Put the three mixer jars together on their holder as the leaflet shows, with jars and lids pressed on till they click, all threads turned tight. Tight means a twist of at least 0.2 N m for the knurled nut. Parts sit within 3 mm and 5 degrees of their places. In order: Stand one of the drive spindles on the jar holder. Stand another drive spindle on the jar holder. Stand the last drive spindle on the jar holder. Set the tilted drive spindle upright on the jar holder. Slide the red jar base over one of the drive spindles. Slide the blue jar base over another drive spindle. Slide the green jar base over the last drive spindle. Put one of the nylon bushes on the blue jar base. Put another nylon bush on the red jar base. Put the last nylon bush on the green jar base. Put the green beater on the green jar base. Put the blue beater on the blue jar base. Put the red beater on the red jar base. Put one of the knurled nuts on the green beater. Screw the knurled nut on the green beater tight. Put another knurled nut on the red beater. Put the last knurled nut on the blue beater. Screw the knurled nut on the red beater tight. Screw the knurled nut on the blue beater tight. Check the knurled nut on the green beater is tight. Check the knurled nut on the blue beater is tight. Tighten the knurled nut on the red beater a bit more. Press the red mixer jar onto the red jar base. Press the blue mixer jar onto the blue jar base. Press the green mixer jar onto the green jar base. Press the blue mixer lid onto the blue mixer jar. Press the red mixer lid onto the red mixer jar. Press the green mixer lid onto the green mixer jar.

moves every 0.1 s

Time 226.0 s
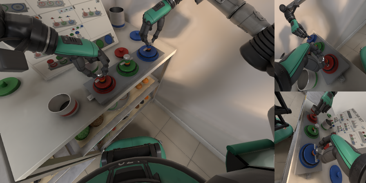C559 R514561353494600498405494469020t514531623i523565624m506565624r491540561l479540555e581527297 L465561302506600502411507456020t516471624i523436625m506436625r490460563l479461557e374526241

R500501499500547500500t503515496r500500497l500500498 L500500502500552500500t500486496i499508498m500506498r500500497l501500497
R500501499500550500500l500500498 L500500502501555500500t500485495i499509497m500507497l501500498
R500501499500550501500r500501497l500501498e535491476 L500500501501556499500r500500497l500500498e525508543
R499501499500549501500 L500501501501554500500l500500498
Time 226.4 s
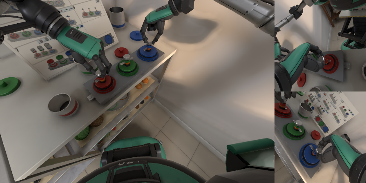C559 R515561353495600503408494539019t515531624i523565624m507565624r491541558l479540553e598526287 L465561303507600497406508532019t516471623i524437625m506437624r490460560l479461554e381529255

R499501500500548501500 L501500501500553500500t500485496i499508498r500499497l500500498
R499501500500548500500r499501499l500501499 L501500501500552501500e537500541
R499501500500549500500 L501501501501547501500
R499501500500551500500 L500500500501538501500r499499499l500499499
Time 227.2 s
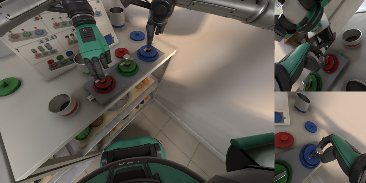C559 R514561353500600507521493598019t515531624i523565624m507565624r490542556l478541551e590518292 L465561303504600493464508593019t515471624i524437625m506437624r490458556l478459551e400530275

R500502500500523499500
R501501501500511498500 L500500501
R501501501
Rt504516495r500501500
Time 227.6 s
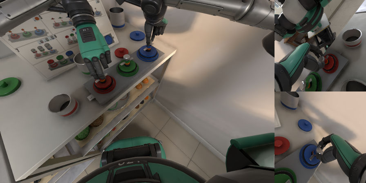C559 R514561353502600507535492593019t515531624i523565624m507565624r490542556l478541551e585518295 L465561303503600493464508593019t515471624i524437625m506437624r490458556l478459551e400530275

hold
R501501500t502508498i500496499m500497499 Lt500492498i499504499m500503499
R501500500500498500500t499500500i500499500m500499500r500499500 L500500500500499500500t501500500i500501500m500501500
R501500500t499499500i500501500m500501500 L500500500500498500500t500501500i500499500m500499500
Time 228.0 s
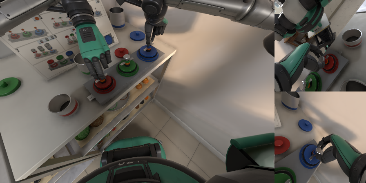C559 R514561352502600508533492594022t515529624i524565625m507565624r490542556l478541551e585518294 L465561303503600493463508592021t515472624i524436625m506436625r490458556l478459551e400530275

R501500500t500499500i500502500m500502500 Lt500501500i500498500m500499500
R501500500500495500500t500499500i500503500m500503500 L499500500500496500500t500502500i500498500m500498500
R500500500500488500500t500498500i500503500m500503500 L499500500500489500500t500503500i500497500m500497500
R501500500500477500500i500501500e520500489 L500500500500478500500i500497500m500497500e483499487
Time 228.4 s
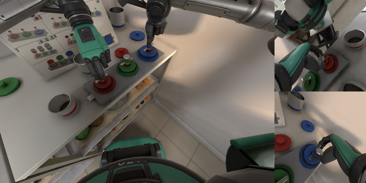C559 R514561352501600508521492597027t515526624i524569625m507568624r490542556l478541551e588519293 L465561303504600494452508587027t515474624i524433625m506433625r490458556l478459551e398530273

R501499499500463499500i500499500 L500500500500466500500
R501499499500453500500 L500499499500457500500t500501500i500498500m500498500r500502503l501502502
R501499499500449500500 L500498499500452499500t500501500r500502506l501502505e466498462
R501499500500448500500t500498500i500501500m500501500r500498503l501498503 L499499499500451499500r500500505
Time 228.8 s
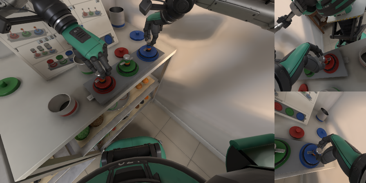C559 R514561352498600506456493590027t515526624i524567625m507569624r490542556l478541551e600521285 L465561303506600497410507542031t515476624i524430625m506430625r490460560l479461555e386530262

R500499501500450501500i500502500r500499506l501498505 L499499499500453499500r500500503
R500499502500452501500l500499504 L500500499500455499500r500500502l500500502
R500499502500453501500i500502501m500501501r500500503l500500502 L500499499500455499500r500500502
R500499501500453501500r500500502l500500502e484508514 L500499499500455500500r500500502l500500502e485489470
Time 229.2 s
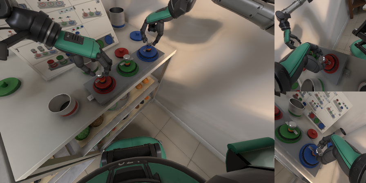C559 R514561352494600503409493541031t515524624i524570625m507570625r490541562l478540556e600525284 L465561303507600502403507477031t515476624i524430625m506430625r490459563l479461557e376528246

R500500501500450501500t500499500r500500502 L500500498499455500500r500500502
R500499501500447500500r500500502l500500502 L501500498499455500500r500500502l500500502
R499500501500447500500r500500502l500500502 L501499499500461499500r500500502
R499500501501449500500r500500502e445496526 L501499500500471499500
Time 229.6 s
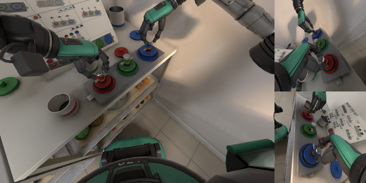C559 R514561353493600498406493468032t515524624i524570626m507570625r490541565l478539558e586527294 L465561302504600505433507426031t515476624i524430625m506430625r490459566l478461559e373524240

R499500500500457500500l501500501 L500499500500484500500
R499499499500468499500l501500501 L500499500500494500500
R500501499500482499500
L500500500
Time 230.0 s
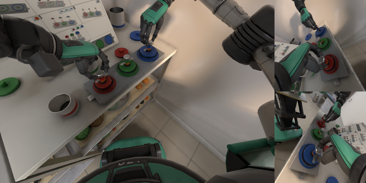C559 R514561353494600495425492434032t515524624i524570626m507570625r490541566l479539559e569525301 L465561303504600506440507420031t515476624i524430625m506430625r490459566l478461559e374524240

hold
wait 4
R500500500
hold
hold
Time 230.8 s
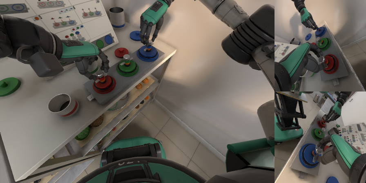C559 R514561353495600495425493434032t515524624i524570626m507570625r490541566l479539559e568525301 L465561303504600506440507420031t515476624i524430625m506430625r490459566l478461559e374524241

R499499500500501499500t500504501i500494500m500495500 L500500499500501500500t500496500i500505500m500504500
R499499500501502499500t500509501 L500499499500502501500t500491500
Rt500504500i500494500m500494500 Lt500497500i500505500m500504500
R501499499500503500500t500501500i500495500m500494500 L500499500500503500500t500502500i500505500m500504500
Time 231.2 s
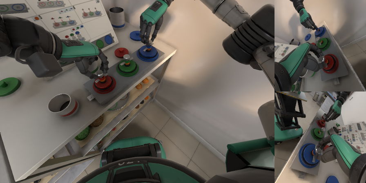C559 R514561353495600496424494435023t515528625i524566626m507565625r490541566l479539559e569525301 L465561303503600506439507421023t515472624i524434626m506434625r490459566l478461559e374524241

R500500499500511500500t501505498i499496499m500498499 L500500500500513500500i499500500m500505500
R500501500500522500500t502514496i499495498m499497498r500500498l500500498 L500501500500525500500t500499500i499501500m500499500
R501501500500532500500t503521494i499492497m499495497r500500497e541503486 L499501500500536500500t500491499i499504499m500501499r500500499l501500499
R501501499500538501500t503520494i499491497m499493497l501500497 L499501501500543500500t501485497i499508498m500504498r500500497l501500497
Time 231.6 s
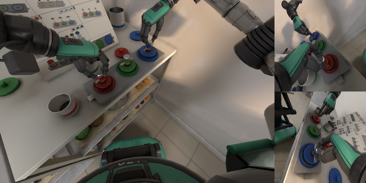C559 R514561353495600498409495460019t514530624i524564626m506563625r490541564l479539558e579526297 L465561302505600503417506445022t516472624i524436626m506436625r490459566l479461559e374525240

R500501499500544501500i498490497m500493497r500500497 L499501502500549500500t501482495i499510497m500508497
R500500499500549500500r500500497l501500498 L500500502500554500500i499511497r500500497l501500497e516507535
R500501499500550501500l500500498 L500500501500556500500t500483495i498512496m500508497r500500497l501499497
R499501499501549501500r499500497l500500498e528487478 L500500501500554500500r500500497
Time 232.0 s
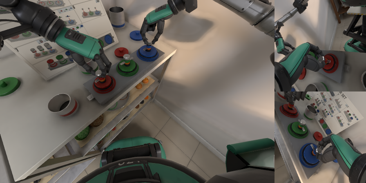C559 R514561353495600502404494526019t514530624i524564625m506563624r491540561l479539555e597526287 L465561303506600499402506517019t516470624i524436626m506437625r490460562l479461555e380528254

R499500498500547501500 L500501501500552500500r500500497l500500498
R499500498500546501500r500501497l500501498 L500501501500551501500r500500497l500500498
R499501499500547501500 L501501500500548501500e535498536
R499501500500549500500 L501500500500541501500
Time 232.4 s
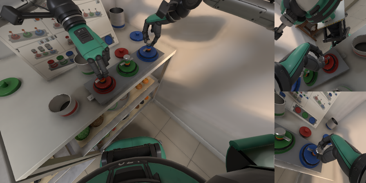C559 R514562352496600506442493581019t513530624i524564625m506563624r490541558l479540553e602521283 L465562303505600494439507579019t516471624i524437625m506437625r491460558l479460553e394530270

R498501500500551500500r499501498l500501499 L500500500500531501500r499499498l500499499
R498501500500552499500e470490522 L499500500500517501500
R498501501500549499500
R499500501500539499500 Lr500499499l500499499
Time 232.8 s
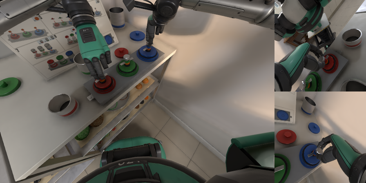C559 R514562352500600507510493599019t513530624i524564625m506563624r490542556l478541552e591517291 L465561303503600493463507593019t516471624i524437625m506437625r490459557l479459552e400529275

R499500500500528499500
R500501500500516499500 Lt500485496i499509498m500506498r500498499
Lt500488497i499508498m500505499
Rt505518495i498489497r500501499l500501499
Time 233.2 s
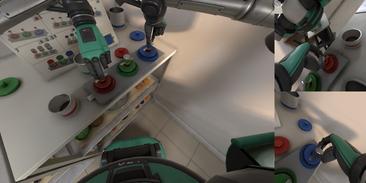C559 R514562352502600508535492593019t513530624i524564625m506563624r490542556l478541552e585517294 L465561303502600493463507593019t516471624i524437626m506437625r490457556l478459551e400529275

hold
Rt504513497i499492498m500495499r500501500 Lt500491498i499505499m500504499
R501500500500499500500t500504499i500498499m500499499r500500501l500499501 L500501500500498500500t500497500i500502500m500501500
R501500499501498500500t499500500i500501500m500501500r500499501 L500501500500497500500t500501500i500499500m500499500
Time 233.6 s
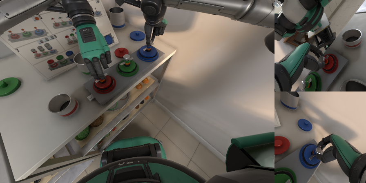C559 R514562352503600507535492593020t514529624i524564626m506563625r490543556l478542551e585517294 L465561303502600493462507592020t516471625i524436626m506437625r490457556l478459551e400529275

Rt499499500i500502500m500502500r500499500 Lt500501500i500499500m500499500
R500500500500497500500t500499500i500502500m500502500 L500500500500497500500t500502500i500498500m500498500
R500500500500491499500t500498500i500502500m500503500e507497496 L500500500500492500500t500502500i500498500m500497500
R501500500500482499500t500496500i500504500m500504500r500500502l501500501 L500500500500483500500t500505500i500494500m500494500r500501502l500501501
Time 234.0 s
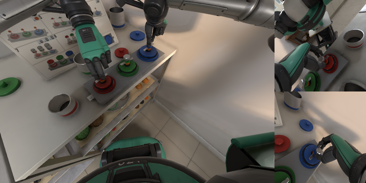C559 R514562352503600508528491596025t513527624i524567626m506566625r490542556l478541552e587517293 L465561303503600493456507590025t515474625i524434626m506434626r490457556l478459551e398529274

R501499500500468500500t501495500r500500504l500500503 L500500500500471500500t500503500r500502504l500501503e478499482
R501499499499457500500t501497500m500503501r500499503l501498505 L500499499500461500500m500498500r500503505l501503504
R501499499500451500500t501499500r500499506l500499503e532507477 L500498499500455500500i499500500r500501506l501501505
R501499500500450500500l501498503 L499499499500453499500
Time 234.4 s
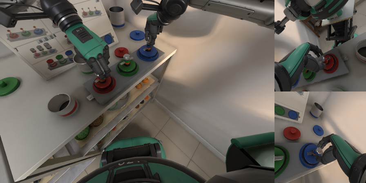C559 R514562352499600507472493596032t514523624i524570626m506570625r490541561l478540556e599519285 L465561303505600496417506556032t515477625i524429626m506430626r490460561l479461555e388529264

R500499501500451501500r500500504l501499503 L499499499501454499500r500499503l500500502
R500499501500453501500t501500500r500500502 L499499499500456499500r500500502l500500502e476494463
R500499502500454501500r500500502 L500499500500457499500r500500502
R500499502500454500500l500500501 L500500500500457500500l500500502
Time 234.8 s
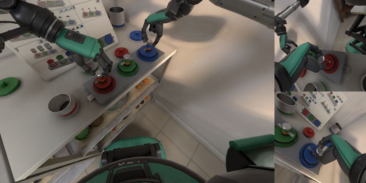C559 R515562352495600506423493563033t515523624i524570626m506570626r490540565l479539559e602522283 L465561303506600499400506501032t515477625i523430626m506430626r490459565l478461558e377527248

R499499501500452500500 L500500499500456500500
R499499501499449500500e468507523 L500499498500454499500r500501501
R499499501499447500500 L500499499500457499500
R498499501500447500500 L500499499500465499500l501500500
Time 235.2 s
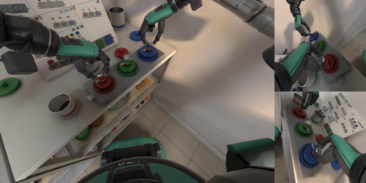C559 R514561353493600499401493487033t515523624i524570626m506570626r490540566l478539559e589526293 L465561303505600504424506435032t515477625i523430626m506430626r490460566l478461559e373524240

R499501500500452500500 L500500500500476500500
R499500500500462499500 L500500500500488500500
R500499500500474499500
R500499499500487499500 L500499500
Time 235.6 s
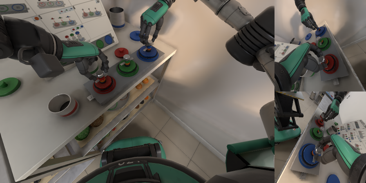C559 R514562353494600495423493437033t515523624i524570626m506570626r490540566l478539559e570525300 L465561303504600506441507420032t515477625i523430626m506430626r490460566l479461559e374524240

hold
R501500500
hold
hold
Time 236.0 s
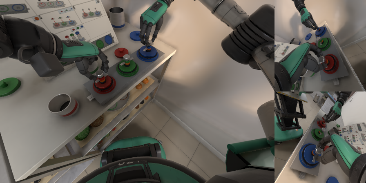C559 R514562353495600495425493434033t515523624i524570626m506570626r490540566l478539559e568525301 L465561303504600506441507420032t515477625i523430626m506430626r490460566l479461559e374524240

R500499500501501500500t500505500i500495500m500495500 L500500499500501500500t500495500i500507500m500505500
R501499500501502500500i500494500m500494500 L501499499500502500500t500494500
Rt500505500i500494500m500494500 L501499499t500494500i500508499m500506500
R501500500500503500500t500505500i500494500m500495500e505497499 L501499500500503500500t500499500i500503499
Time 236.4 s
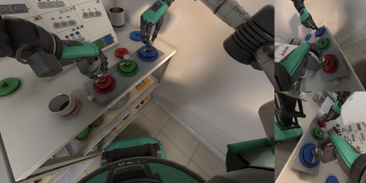C559 R514561353495600496424494435022t515527625i524565626m506564626r490540566l478539559e569525301 L465561303504600506439507421022t515473625i524436626m506436626r490460566l479461559e374524241

R500501500500511500500t500501500i500498500m500499500e517499496 L500500500500513500500t500492498i500506499m500503499r500500499
R500501500500522500500t501507498i499496498m500497498r500500499 L499501500500525500500t501485495i499508497m500505497r500500497l500500498e499500497
R501502499500532500500t502514496i498493498m500494497r500500497l501501498 L499501500500536500500t502480494i499510497m499507497
R501501499500539500500t502519494i498490497m500491496 L500501501501543500500r500500497l501500497
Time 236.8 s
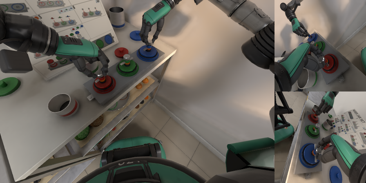C559 R514562353495600498406494466020t515529624i524564626m506563625r490540564l479539558e580525297 L465561303506600503413506452019t516471624i524437626m506437625r490460564l479461558e373524240

R501501499500544500500r500500497l501501497 L500501501501549500500i498512496m500508497r500500497
R501501499500548501500i498489497r500500497e544495473 L500501502500554500500t501482494r500500497l501499497
R501501499501550501500t503518495m499491497r500500497l500500498 L500501502500555500500m500507497r500500497
R501501499501548501500r500500497l500500498 L500501501500554500500
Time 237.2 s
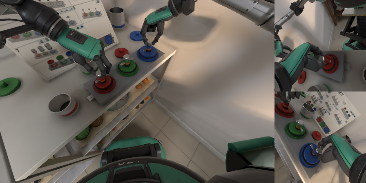C559 R515562353495600503406494534019t514530624i524563626m506563625r490540561l479540555e597524287 L465562303507600498404507526019t516471624i524437626m506437625r490460560l479460554e380528253

R500501499500546501500 L500501501500552501500r500499497l500500498e531502543
R500501499500546500500r500501497l500501498 L501501501500550501500
R500501499500546500500 L501501501501548501500
R500502499501548500500r500501498l500501498e492498507 L500501500501541501500r499499498l500499499
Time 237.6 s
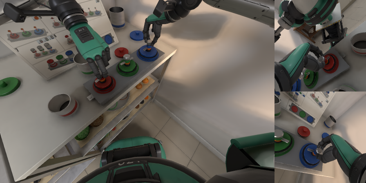C559 R515561352497600506447493585019t514530624i524564626m506563625r490541558l478541553e602519283 L465561303505600494444508582019t516471624i524437626m506437625r490459558l479460553e393529269

R500502500501551500500 L500501500500532502500
R500501500500552500500r500501498l500501498 L500501501500518502500e514496511
R500501501500550499500 Lr500499499l500499499
R500501501500541499500
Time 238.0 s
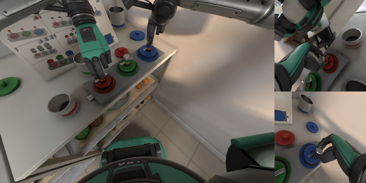C559 R515561352501600508516492598019t515530624i524564626m506562625r490542556l478542551e592518290 L465561303503600493463507593019t516471624i524437626m506437625r490458556l478459551e400528275

R500501500500529499500e474492514
R501501500500516499500 L500500500
hold
Lt500485496i498510497m500505498r500499499
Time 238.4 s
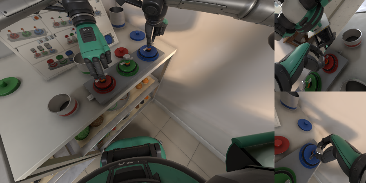C559 R515561352502600508535492593019t515529624i524564626m506562625r490542556l478542551e585516294 L465561303502600493463507593019t516471624i524437626m506437625r490458556l478458551e400528275

Lt500487497i498509498m500504499
Rt502514496i499492497m500494497r500501500 Lt500490498i499507498m500503499r500499500
R500501500500499499500t501505499i500497499m500498499 L500501500500499500500t500496499i500502499m500501499r500500501
R500500500501497499500t500499500i500501500m500501500r500499500 L500501500500497500500t501500500i500500499m500500499r500501500
Rt500499500i499501500m500501500r500499500 L500501500500497500500t500501500i500499500m500499500r500501500
